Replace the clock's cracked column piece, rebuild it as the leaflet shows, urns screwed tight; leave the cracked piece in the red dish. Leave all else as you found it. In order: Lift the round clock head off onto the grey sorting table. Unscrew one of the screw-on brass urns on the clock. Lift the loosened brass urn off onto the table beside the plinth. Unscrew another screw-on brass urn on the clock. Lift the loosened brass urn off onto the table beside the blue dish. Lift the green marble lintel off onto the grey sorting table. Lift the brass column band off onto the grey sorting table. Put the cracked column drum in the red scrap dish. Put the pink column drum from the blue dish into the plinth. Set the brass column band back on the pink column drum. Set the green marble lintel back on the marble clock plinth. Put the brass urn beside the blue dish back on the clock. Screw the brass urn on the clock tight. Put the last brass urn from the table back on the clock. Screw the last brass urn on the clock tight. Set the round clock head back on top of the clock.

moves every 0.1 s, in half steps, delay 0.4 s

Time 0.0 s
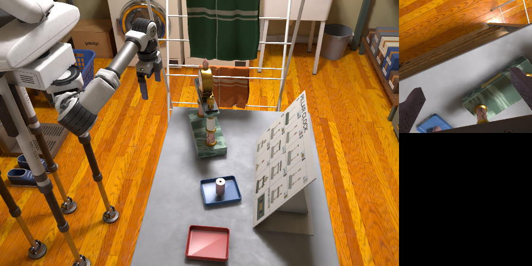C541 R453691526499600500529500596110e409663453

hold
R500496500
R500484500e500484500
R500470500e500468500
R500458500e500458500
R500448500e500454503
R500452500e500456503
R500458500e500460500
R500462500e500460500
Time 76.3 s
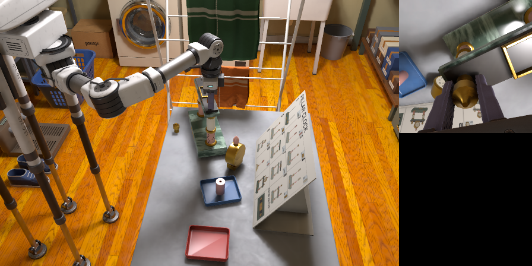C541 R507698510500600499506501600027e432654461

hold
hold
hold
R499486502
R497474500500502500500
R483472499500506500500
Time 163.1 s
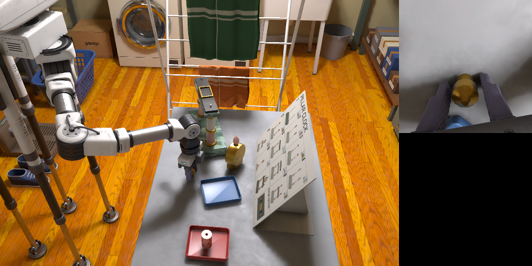C541 R488752476500600500539499592028e404679444

R500492500
R500480500
R500464500
R500454500
R500460500
R500474500
R500488500
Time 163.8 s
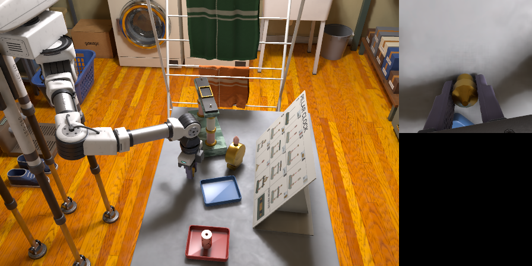C541 R488750476500600501539499592027e404676443

hold
hold
R500486500500498500500
R500468500500496500500
R500442503500490500500
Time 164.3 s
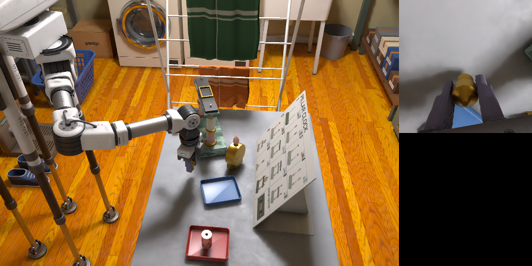C541 R488742476500600500539500592027e404673443

R504422505500484500500
R506408512500480500500
R508402519500478500500
R513400525499478502500
R519404535499480502500
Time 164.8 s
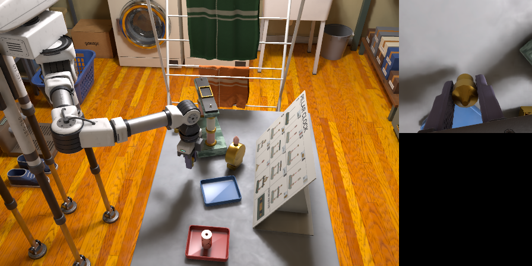C541 R488734476501600500534499594027e404667443

R523408543500480500500
R528414549502480501500
R530420556502486501500
R533426563500494500500
R536432568
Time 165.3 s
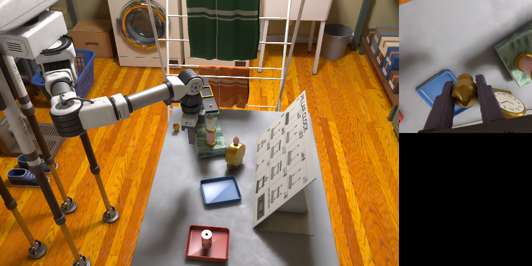C541 R492708483500600500515500599027e410654447

R539442570
R536460565
R532480554
R519500535
R508516516
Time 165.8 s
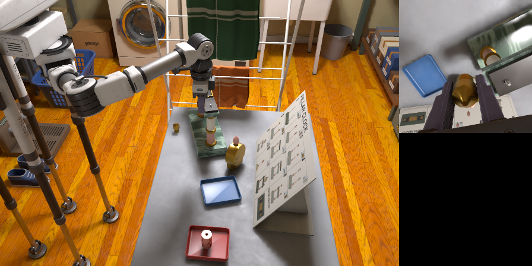C541 R501688499500600500507500600027e424644457

R504522505
R502520501
R500512500
hold
hold
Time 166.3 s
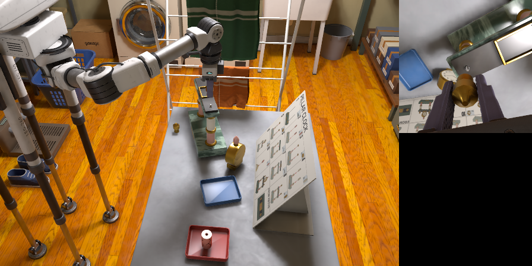C541 R506686509500600500507500600027e430644463

R500510500
R502520501
R502528501
R502532501
R500528500
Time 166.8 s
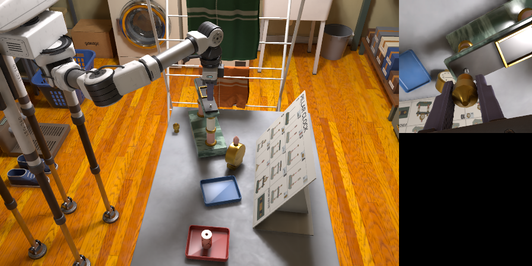C541 R507688509500600500507500600027e430645462

R500520500
R500516500
R498514499
R498510499
R498502499
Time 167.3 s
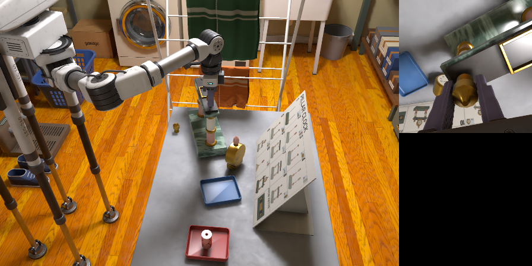C541 R507696509500600500507500600027e431649461

hold
hold
R497502498500542500500
R497502498500586500500
R498502499502604501500
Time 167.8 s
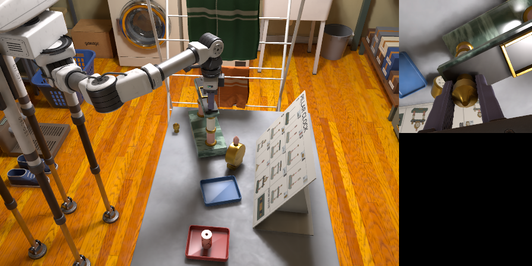C541 R507698510500600500507500600027e431649461

R498502499502606501500
R498502499502606501500
R499502502502606501500
R499502502502606501500
R499502502500606500500
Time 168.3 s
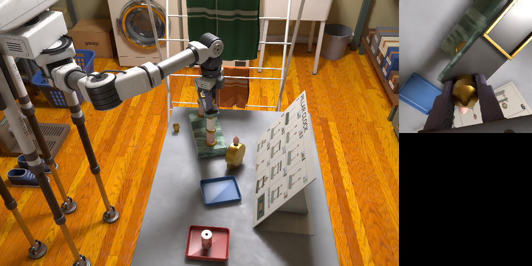C541 R507698509500600500561500579027e430646461

R502502501500606500500
R502502501502604501500
R502500501500604500500
R503500502500606500500e499496502
R503500502500606500500e504512498
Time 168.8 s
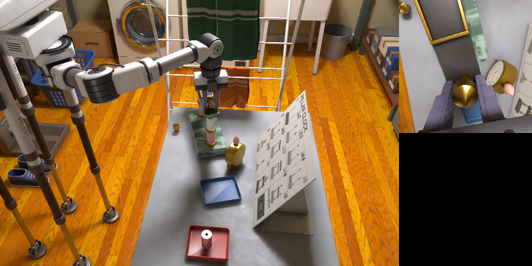C541 R507698509500600500600500492027e429641462

R504500501500606500500
R504500501501604498500e502500501
R504500501501604498500e501506498
R506500499503606500500
R506500499501606498500e499488504
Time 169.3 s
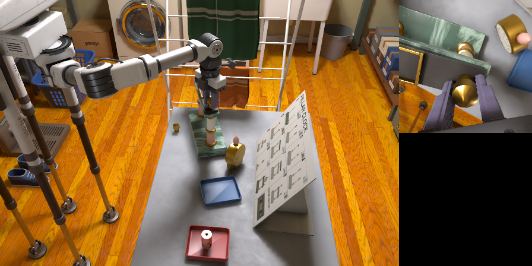C541 R506698509500600500550500413027e429639463

R506500499500606500500e503506500
R506500499501606498500
R504500498501606498500e499494502
R505500496501606498500e501506498
R505500496501606498500
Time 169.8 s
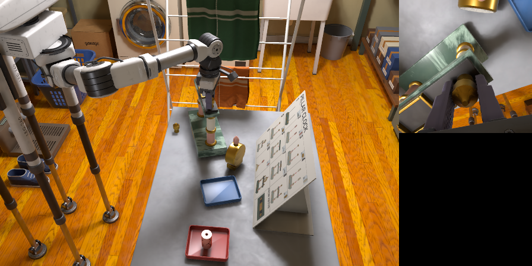C541 R506698510500600500456500410027e429639463

R504500495501606498500
R504500495500606500500e500506497
R502500497500606500500
R501500496500606500500e497496500
R501500496500598500510
